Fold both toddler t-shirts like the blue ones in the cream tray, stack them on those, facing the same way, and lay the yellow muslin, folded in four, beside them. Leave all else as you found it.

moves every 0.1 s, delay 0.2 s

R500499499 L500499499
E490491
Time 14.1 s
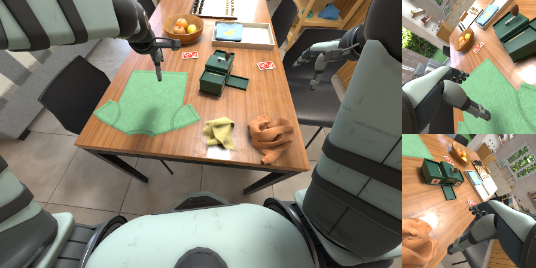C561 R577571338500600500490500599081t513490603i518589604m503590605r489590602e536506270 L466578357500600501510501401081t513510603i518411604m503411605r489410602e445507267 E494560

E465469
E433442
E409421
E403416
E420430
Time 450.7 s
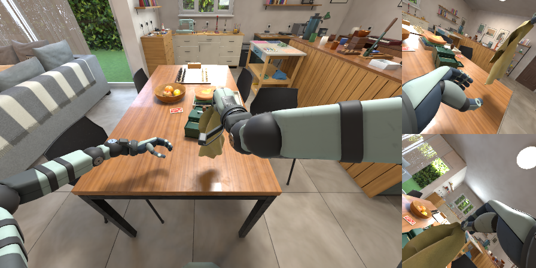C543 R512560350486564576489423563000t510535605i515540605m503541606r489539602e571514266 L464615348588531464462500408039t512486604i518434605m503435605r489434602e389579277 E500542

hold
hold
hold
hold
hold
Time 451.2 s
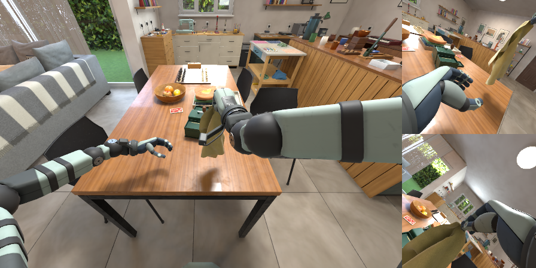C543 R512560350486564576489423563000t510535605i515540605m503541606r489539602e571515266 L464615348588531464462500408039t512486604i518434605m503435605r489434602e389579277 E500542

hold
hold
hold
hold
hold
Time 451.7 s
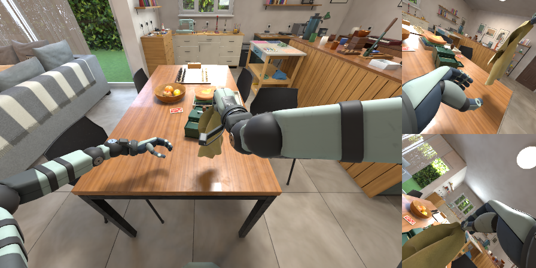C543 R512560350486564576489423563000t510535605i515540605m503541606r489539602e571515266 L464615348588531464462500408039t512486604i518434605m503435605r489434602e389579277 E500542

hold
hold
hold
hold
hold
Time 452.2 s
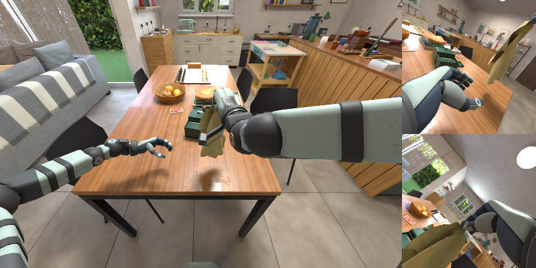C543 R512560350486564576489423563000t510535605i515540605m503541606r489539602e571515266 L464615348588531464462500408039t512486604i518434605m503435605r489434602e389579277 E500542

hold
hold
hold
hold
hold
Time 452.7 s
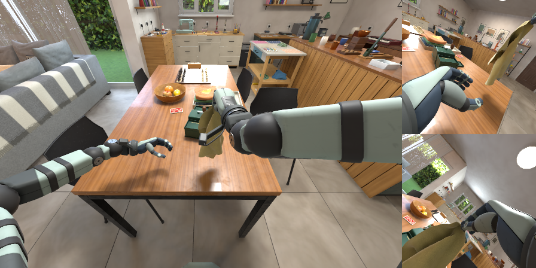C543 R512560350486564576489423563000t510535605i515540605m503541606r489539602e571515266 L464615348588531464462500408039t512486604i518434605m503435605r489434602e389579277 E500542

hold
hold
hold
hold
hold
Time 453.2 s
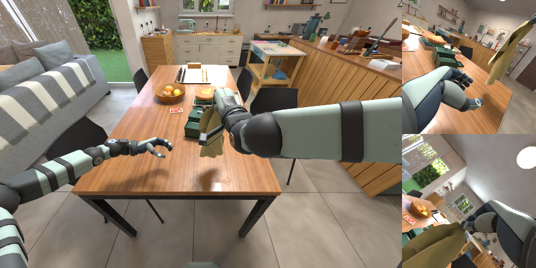C543 R512560350486564576489423563000t510535605i515540605m503541606r489539602e571515266 L464615348588531464462500408039t512486604i518434605m503435605r489434602e389579277 E500542

hold
hold
hold
hold
hold
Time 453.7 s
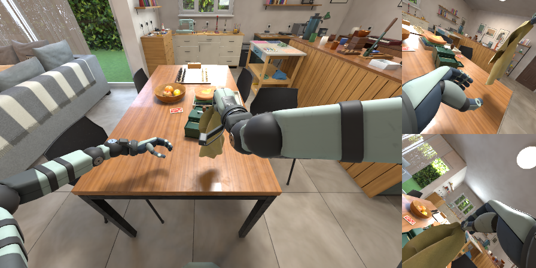C543 R512560350486564576489423563000t510535605i515540605m503541606r489539602e571515266 L464615348588531464462500408039t512486604i518434605m503435605r489434602e389579277 E500542

hold
hold
hold
hold
hold
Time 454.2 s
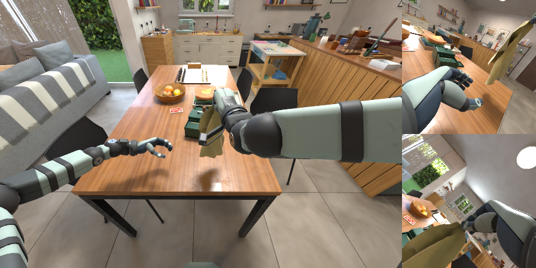C543 R512560350486564576489423563000t510535605i515540605m503541606r489539602e571515266 L464615348588531464462500408039t512486604i518434605m503435605r489434602e389579277 E500542

hold
hold
hold
hold
hold
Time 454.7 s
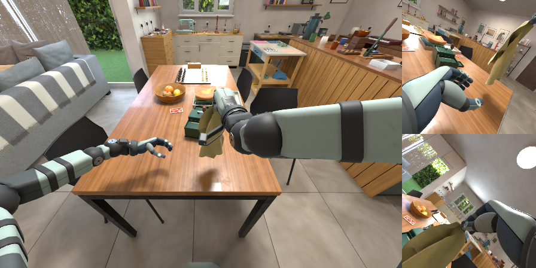C543 R512560350486564576489423563000t510535605i515540605m503541606r489539602e571515266 L464615348588531464462500408039t512486604i518434605m503435605r489434602e389579277 E500542

hold
L506497501500498499500t500496500i500503500m500503500r500503500
L512495503500495498500t500495500i500505500m500505500r500505500
L519493504500493498500m500505500r500505500
L522492506499492498500t500499500i500500501m499500500
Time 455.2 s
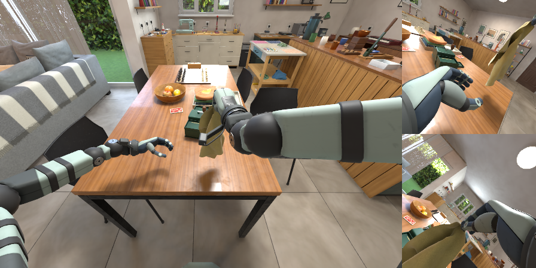C543 R512560350486564576489423563000t510535605i515540605m503541606r489539602e571515266 L468614349590529468466500406033t512483604i518438605m503438605r489437602e389579277 E500542

L524491507499491497500t501495500i500502500m500501500
L524492507499491497500t500500501i500501500m500501500
L525491506500491497500t500498500i500503500
L525491506500491497500t500501500i500501500
L524491507500491497500
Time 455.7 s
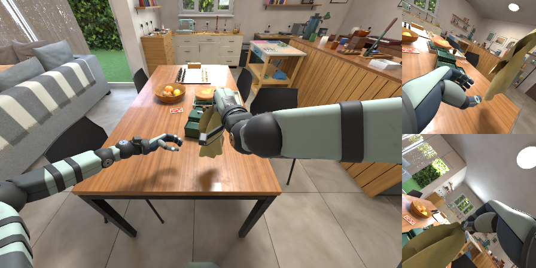C543 R512560350486564576489423563000t510535605i515540605m503541606r489539602e571515266 L479610353595524481480500402029t512481605i518440605m503440605r489439602e391580280 E500542

L524491507500491497500
L523492506500491497500
L520493505500492497500
L516494503500494498500
L511496502500496499500
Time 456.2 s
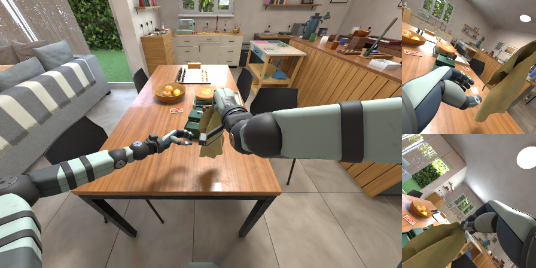C543 R512560350486564576489423563000t510535605i515540605m503541606r489539602e571515266 L491605358598519496496501400028t512481604i518440605m503440605r489440602e396580285 E500542

L506497501500498499500
hold
hold
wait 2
L503499499
L506499500
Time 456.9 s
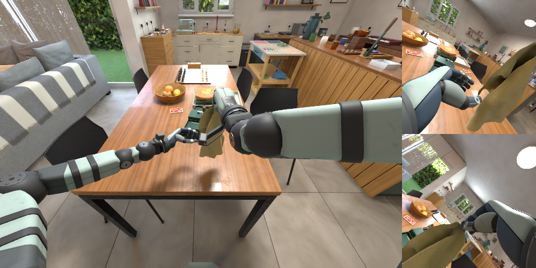C543 R512560350486564576489423563000t510535605i515540605m503541606r489539602e571515266 L493604359599517500500500400028t512481604i518440605m503440605r489440602e397581286 E500542

L509499502
L511499502
L512500502
L511499502
L511499502
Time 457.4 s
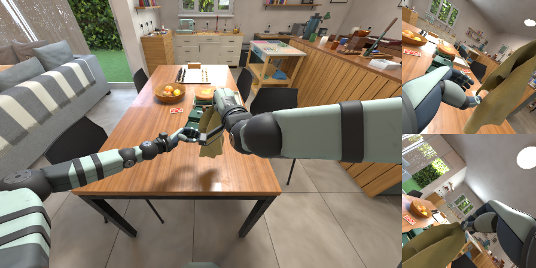C543 R512560350486564576489423563000t510535605i515540605m503541606r489539602e571515266 L497604360599517500500500400028t512481604i518440605m503440605r489440602e400581289 E500542

L511499502
L511499502e507504505
L509499501
L507500500
R500499498 L505499500
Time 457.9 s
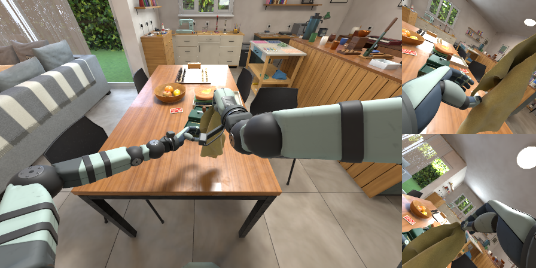C543 R512560350486564576489423563000t510535605i515540605m503541606r489539602e571515266 L503604362599517500500500400028t512481604i518440605m503440605r489440602e404582292 E500542

L503499500
hold
L500499499500500501500
hold
L500499499500500500500
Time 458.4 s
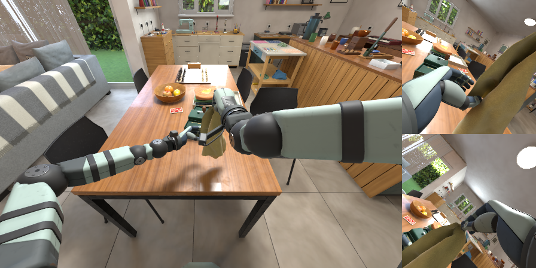C543 R512560350486564576489423563000t510535605i515540605m503541606r489539602e571514266 L505604362599517500500500400028t512481604i518440605m503440605r489440602e405582292 E500542

hold
hold
hold
L501500499t500499500i500501500m500501500r500501500
Lt500496500i500505500m500504500r500505500
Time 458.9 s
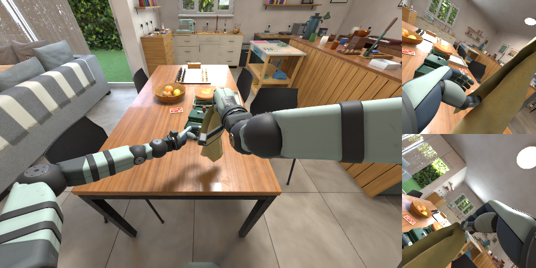C543 R512560350486564576489423563000t510535605i515540605m503541606r489539602e571514266 L504604362598518500500500400028t512481604i518440605m503440605r489440602e405581292 E500542

Lt500495500m500505500
Li500505500m500505500r500505500
Lt500496500i500505500m500505500r500505500
Lt500496500i500505500m500505500r500505500
Lt500496500i500505500m500505500r500505500
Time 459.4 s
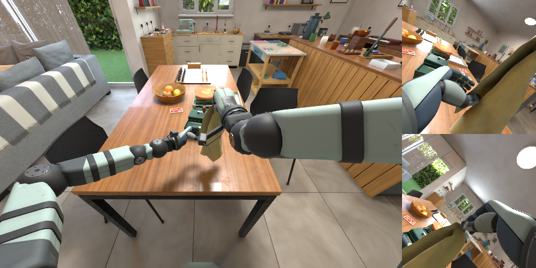C543 R512560350486564576489423563000t510535605i515540605m503541606r489539602e571514266 L504604362598518500500500400019t513477604i518446605m503445605r489445602e405582292 E500542

Lt500496500i500506500m500505500r500505500
Lt500496500i500506500m500505500r500505500
Lt500496500i500506500m500505500r500505500
Lt500496500i500506499m500505500r500505500
Lt500495500i500506499m500505500r500505500
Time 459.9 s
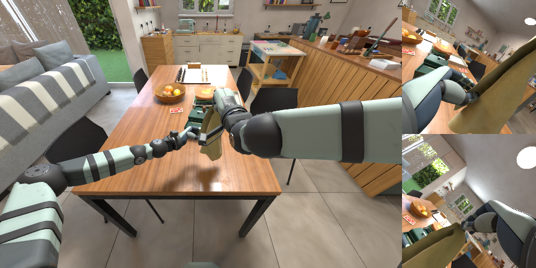C543 R512560350486564576489423563000t510535605i515540605m503541606r489539602e571514266 L505604362598518500500500400004t513470604i518454606m503453605r489453602e405582292 E500542

Lt500495500i500505499m500505500r500506500
Lt500495500i500505499m500506500r500506500
Lt500493499
Lt500492497i499505498m500503498
Lt501485495i498509497m501505497
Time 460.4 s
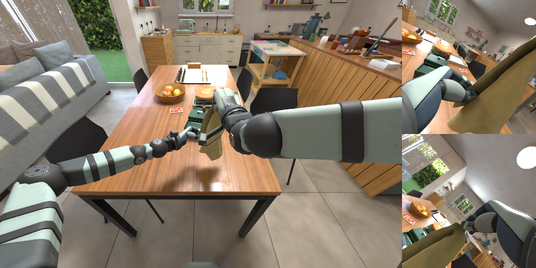C543 R512560350486564576489423563000t510535605i515540605m503541606r489539602e571514266 L505604362598518500500500400000t513469606i518457606m503458607r489460603e405582292 E500542

Lt502480493i498512495m501506496
hold
Lt502481493
hold
hold
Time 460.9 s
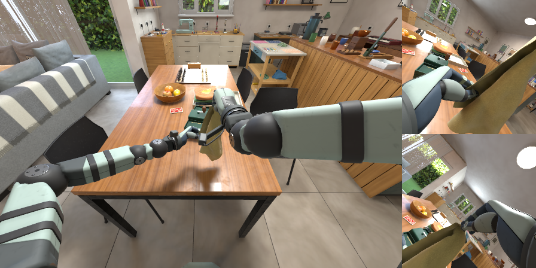C543 R512560350486564576489423563000t510535605i515540605m503541606r489539602e571514266 L505604362598518500500500400000t513467605i519457606m503459606r489462602e405582292 E500542

hold
hold
hold
hold
hold
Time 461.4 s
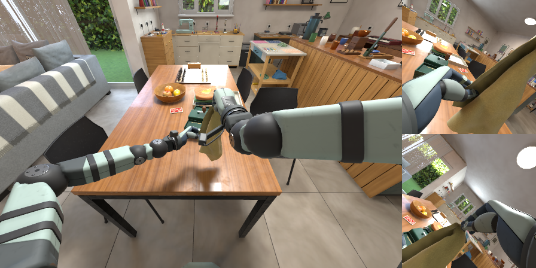C543 R512560350486564576489423563000t510535605i515540605m503541606r489539602e571514266 L505604362598518500500500400000t513467605i519457606m503459606r489462602e405582292 E500542

hold
Lt501483493i498511495m500505497r500499500
Lt501492496i498503498m500499498r500493500
Lt500504499i499492500m500488500r499484502
Lt501512500i498485501m500484501r499483501
Lt502513500i499485500m501486500r501490499
Li499491499m501493499r501494499
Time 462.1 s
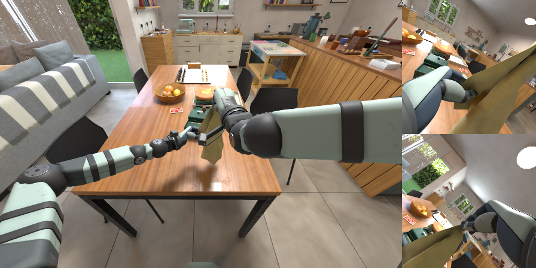C543 R512560350486564576489423563000t510535605i515540605m503541606r489539602e571514266 L505604362598518500500500400006t512469604i518452605m503450606r489449604e405582292 E500542

Lt500504500i500497499m500499499r501497499
Lt500501500r500498500
hold
hold
hold
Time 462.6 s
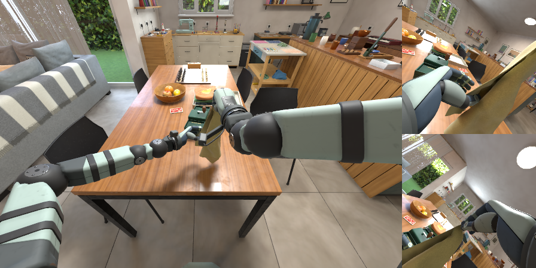C543 R512560350486564576489423563000t510535605i515540605m503541606r489539602e571514266 L505604362598518500500500400022t513478604i518443605m503444605r490443602e405582292 E500542

hold
hold
hold
hold
hold
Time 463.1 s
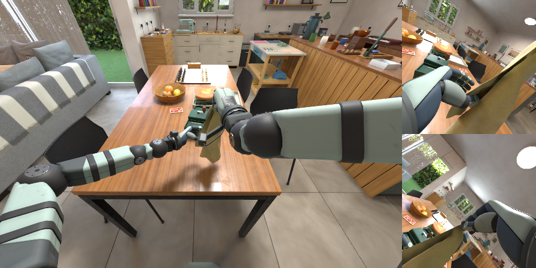C543 R512560350486564576489423563000t510535605i515540605m503541606r489539602e571514266 L505604362598518500500500400022t513478604i518444605m503444605r490443602e405582292 E500542

hold
hold
hold
hold
L500499499
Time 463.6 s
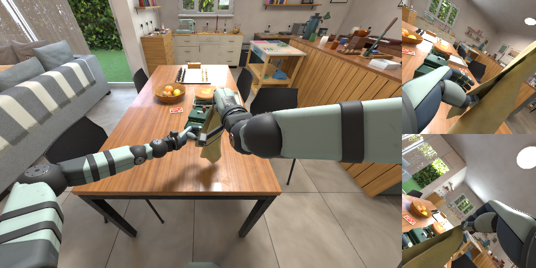C543 R512560350486564576489423563000t510535605i515540605m503541606r489539602e571514266 L505604362598518500500500400022t513478604i518444605m503444605r490443602e405582292 E500542

L499499498
L497500497
L495501497
L494501496
L494501496
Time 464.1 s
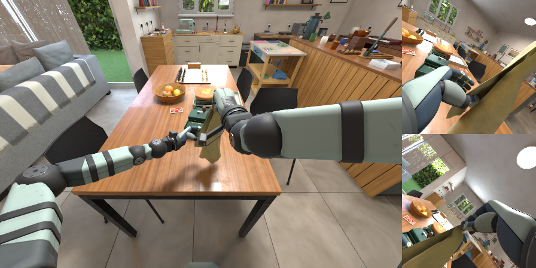C543 R512560350486564576489423563000t510535605i515540605m503541606r489539602e571514266 L503605361598518500500500400022t513478604i518444605m503444605r490443602e404582292 E500542

L494501496
L494501496
L495501496
L496501497
L498500497
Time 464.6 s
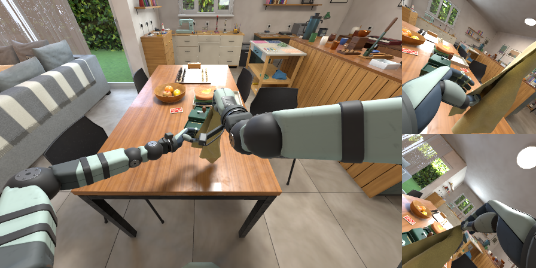C543 R512560350486564576489423563000t510535605i515540605m503541606r489539602e571514266 L500606360598518500500500400022t513478604i518444605m503444605r490443602e401582290 E500542

L499500498
hold
hold
hold
hold
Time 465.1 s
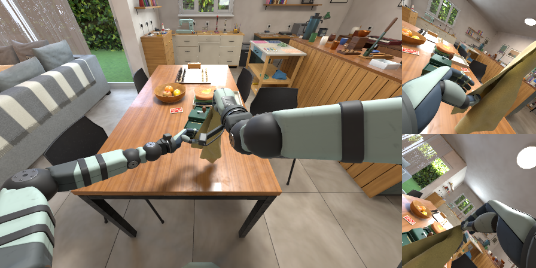C543 R512560350486564576489423563000t510535605i515540605m503541606r489539602e571514266 L499606359598518500500500400022t513478604i518444605m503444605r490443602e401582289 E500542

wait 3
Lt500498500m500502500r500503500
Lt500496500i500503500m500504500r500505500
Lt500496500m500505500r500505500
Lt500496500m500505500r500506500
Lt500497500i500503500m500505500r500506500
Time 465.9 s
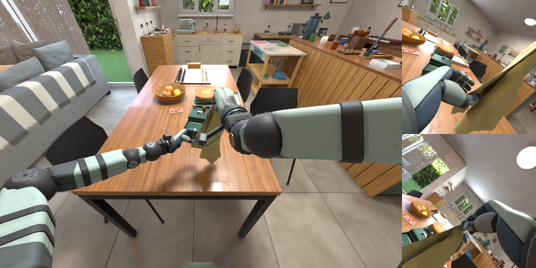C543 R512560350486564576489423563000t510535605i515540605m503541606r489539602e571514266 L499606360598518500500500400016t513475604i518445605m503447605r490447602e401582289 E500542

Lt500497500m500505500r500506500
Lt500497500i500503500m500505500r500506500
Lt499497500i500503500m500505500r500506500
Lt499496500i500503500m500505500r500506500
Li500503500m500505500r500506500
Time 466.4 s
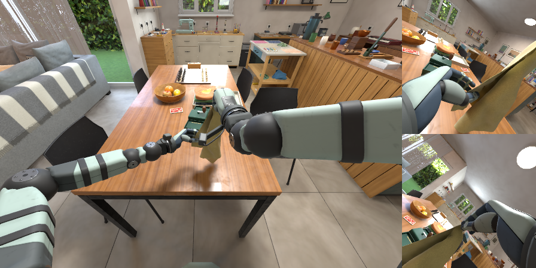C543 R512560350486564576489423563000t510535605i515540605m503541606r489539602e571514266 L499606360598518500500500400006t513471604i518449605m503455605r489456603e401582289 E500542

Lt500496500i500503500m500505500
Lt500496500i500503500m500505500
Lt500496501i500504501
Lt500495500
Lt500493500i500505500m501502499
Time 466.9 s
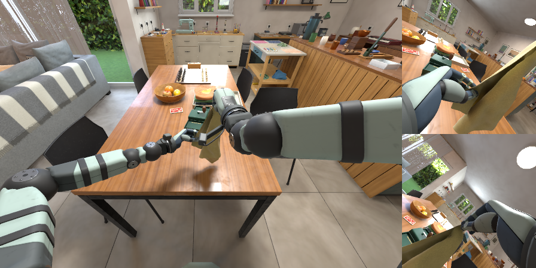C543 R512560350486564576489423563000t510535605i515540605m503541606r489539602e571514266 L499606360598518500500500400000t513467605i518453605m503460606r489462603e401582289 E500542

Lt500493499i500507499
Li500507498
Lt500489497i499507498m501504498
Lt500483495i498509497m501506497
Lt501478492i498512495m501507496
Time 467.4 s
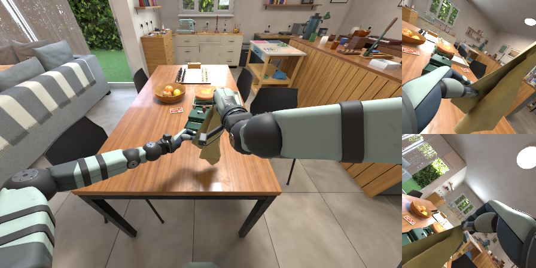C543 R512560350486564576489423563000t510535605i515540605m503541606r489539602e571514266 L499606360598518500500500400000t513466606i519456606m503460607r489462603e401582289 E500542

hold
hold
hold
hold
hold
hold
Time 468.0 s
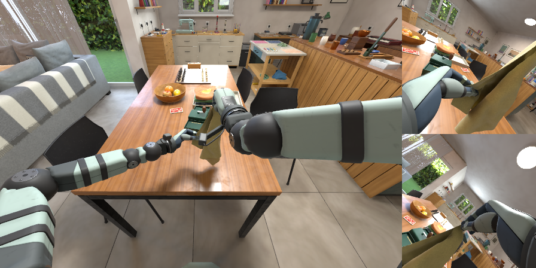C543 R512560350486564576489423563000t510535605i515540605m503541606r489539602e571514266 L499606360598518500500500400000t513466606i518457606m505460607r489462603e401582289 E500542

hold
hold
hold
hold
hold
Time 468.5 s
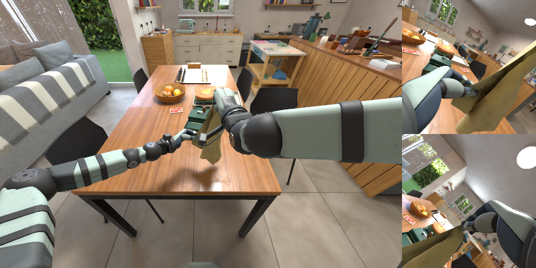C543 R512560350486564576489423563000t510535605i515540605m503541606r489539602e571514266 L499606360598518500500500400000t513466606i518457606m505460607r489462603e401582289 E500542

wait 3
R500500499499501500500 L495497499501500502500
R500501499 L490495499502500504500
R499502500499500499500 L484492498504500507500
R499502500499500499500 L481490498505500509500
R499502500499500500500 L480490499506499510500
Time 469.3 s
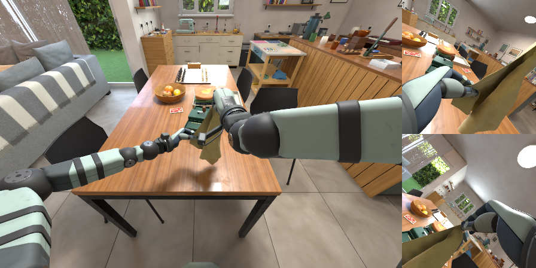C543 R512561350487566574489424565000t510535605i515540605m503541606r489539602e570514266 L494604359597525501500504400000t513466606i518457606m505460607r489462603e398579287 E500542

R499503500498500500500 L480490498506499510500
R499503501 L481489498506499511500
R499503501498501500500 L483489497506499511500
R500503500 L483489497507499511500
R499502500498500499500 L483488497507499512500
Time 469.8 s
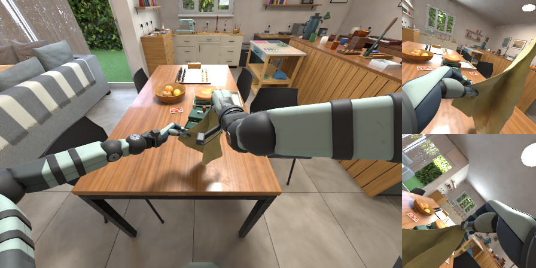C543 R511562351488568573489426567000t510535605i515540605m503541606r489539602e569515267 L484600359591541506500514401000t513466606i518457606m505460606r489462603e392571281 E500542

R499502500 L483487497507498512500
R500502500498500500500 L484486496507499512500
R500503500498500500500 L485486496507499512500e494492490
R500502500 L485486496508499512500
R500502500498500500500 L486486496508499512500
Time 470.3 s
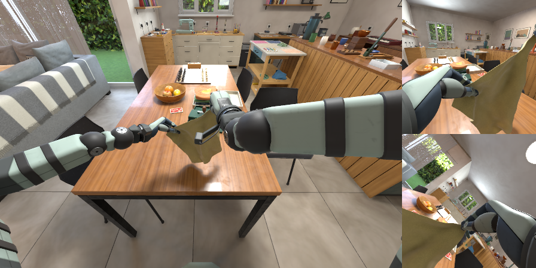C543 R510564351489570570488429569000t510535605i515540605m503541606r489539602e568515268 L474594358580559514498526404000t513466606i518457606m505460606r489462603e388565274 E500542

R500503500498500500500 L487485496508499513500
R500503500498500500500 L488485496508499513500
R500503500 L489486496508498512500
R499502500498500500500 L490487496508497512500
R500502500498500499500 L492488495508497512500
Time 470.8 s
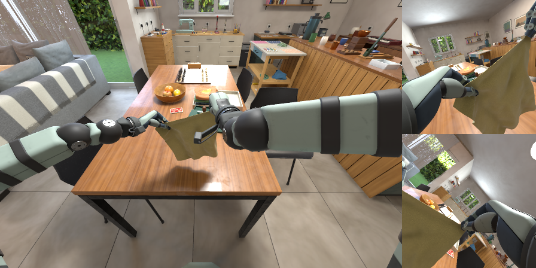C543 R510566352489573568488431572000t510535605i515540605m503541606r489539602e568515269 L467587357564572526493539408000t513466606i518457606m505460606r489462603e386560269 E500542

R500503500498500499500 L493488495508496511500
R500503501 L493488495508495511500
R500503501499500500500 L494488495508495511500
R501503501498500500500 L494488495507495512500
R501503500 L496490496506495511500
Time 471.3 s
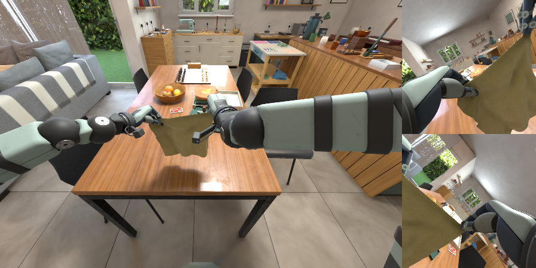C543 R509568353489575565487434574000t510535605i515540605m503541606r489539602e567516270 L461581355543579543490551415000t513466606i518457606m505460606r489462603e386556266 E500542

R501502500499500500500 L498491496506495509500
R501502500 L498493496505496507500
R501501500499501499500 L498494497504497505500
hold
R501499499500500500500
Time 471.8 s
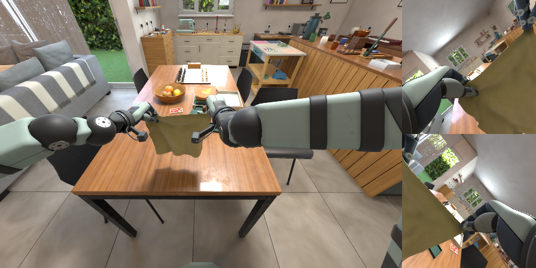C543 R508569353490577563487436576000t510535606i515540605m503541606r489539602e566516271 L459577354529580553489557419000t513466606i518457606m505460606r489462603e387552265 E500542

R502500499
R503500499
hold
hold
hold
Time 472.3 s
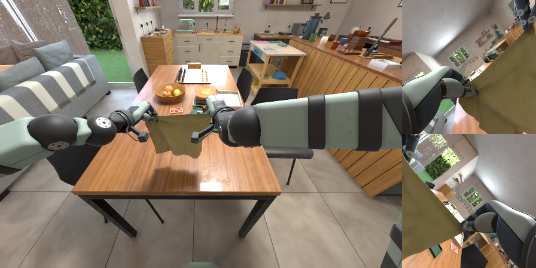C543 R508570353489577563487436576000t510535606i515540605m503541606r489539602e566516271 L459577354529580553489557419000t513466606i518457606m505460606r489462603e387551265 E500542

hold
hold
hold
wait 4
B499501500
B494507500
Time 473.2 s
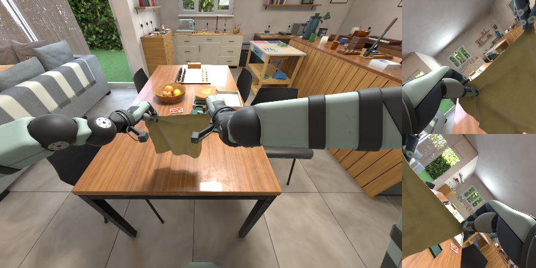C543 R508570353489577563487436576000t510535606i515540605m503541606r489539602e567516271 L459577354529580553489557419000t513466606i518457606m505460606r489462603e387551265 E500542

B485518500
B476530499
B469539499
B466543500
B469539500
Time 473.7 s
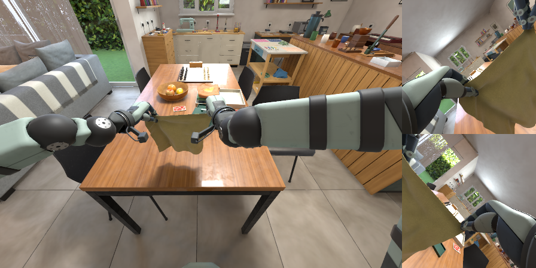C543 R508569353489577563487436575000t510535606i515540605m503541606r489539602e568516272 L459577353529580553489557419000t513466606i518457606m505460606r489462603e389551267 E500542

B475531500
B484519499
hold
hold
hold
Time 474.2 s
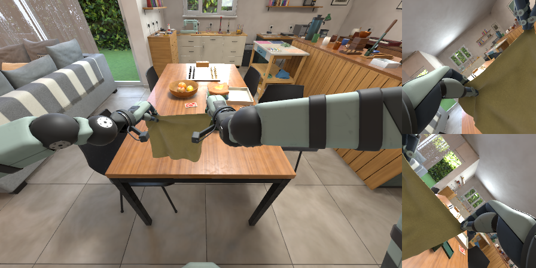C543 R509569354489577564487436575000t510535606i515540605m503541606r489539602e569517272 L460577355529580553489558419000t513466606i518457606m505460606r489462603e389551267 E500542

hold
hold
L497498496500500500500
L500499498
hold
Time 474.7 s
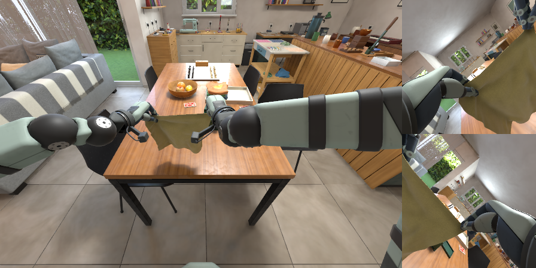C543 R508569353489577563487436575000t510535606i515540605m503541606r489539602e567516271 L459577354528580553489557419000t513466606i518457606m505460606r489462603e388551266 E500542

hold
hold
R500499498 L500499498500500500500
hold
L501499499
